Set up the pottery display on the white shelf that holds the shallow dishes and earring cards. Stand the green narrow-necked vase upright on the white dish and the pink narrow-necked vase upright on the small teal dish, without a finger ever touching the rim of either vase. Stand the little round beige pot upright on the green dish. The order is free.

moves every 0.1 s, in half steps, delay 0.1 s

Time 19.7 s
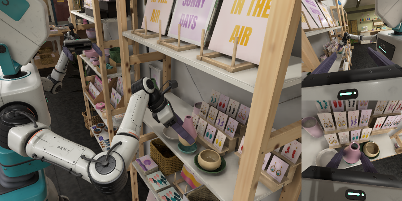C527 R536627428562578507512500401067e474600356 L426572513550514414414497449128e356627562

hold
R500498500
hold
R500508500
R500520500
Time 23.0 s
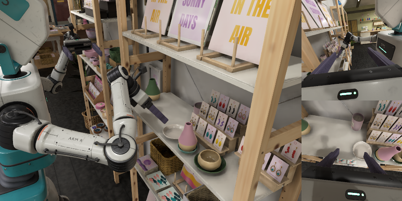C527 R508623464554578530549499413109e480601375 L426572513550514414414497449128e356627562

R482504578502464500508
R483504576502464500500
R482502578500464500505
R480502578500464500500
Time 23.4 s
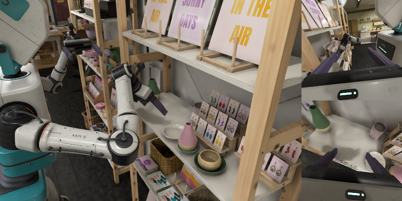C527 R504624482543579544571500430122e481602383 L426572513550514414414497449128e356627562

R480502579502464500500
R479502583501464502500
R478502587500464500500
R478502585500468500500
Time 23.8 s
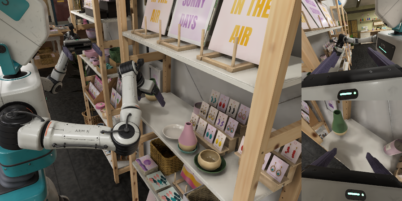C527 R500625500529579554588500452122e481602393 L426572513550514414414497449128e356627562

R482502580502474500500
R485502566502482500500
R489502551502490499500
R496502534
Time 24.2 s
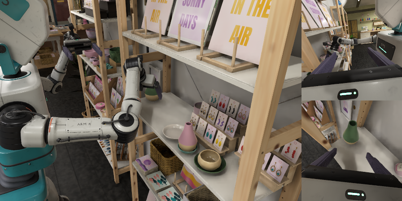C527 R496625516519579558595500469122e479601406 L426572513550514414414497449128e356627562

R501502521500500500500
R501502511
hold
hold
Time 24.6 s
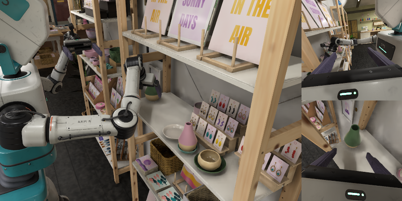C527 R496626520518579558595500469122e478600411 L426572514550514414414497449128e356627562

hold
R505506514
R511512532
R514520549
R518524560502500499500
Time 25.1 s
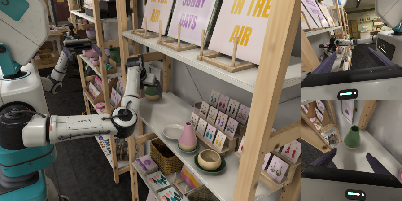C527 R497627523518579558595500469122e477600414 L426572513550514414414497449128e356627562

R518524560
R517522554500500498500
R513518545
R510514535
